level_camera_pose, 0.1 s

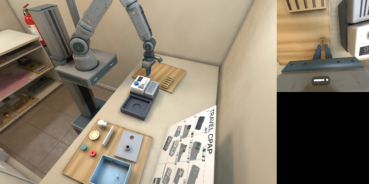R 60 610 796, -1 100 -1, -56 -1 -83, 12. Base. Camera 679, -2 71 70, 100 2 0
R515652449499600499444499417012 B500500500

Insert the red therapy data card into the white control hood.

R515653449500600500445500417012
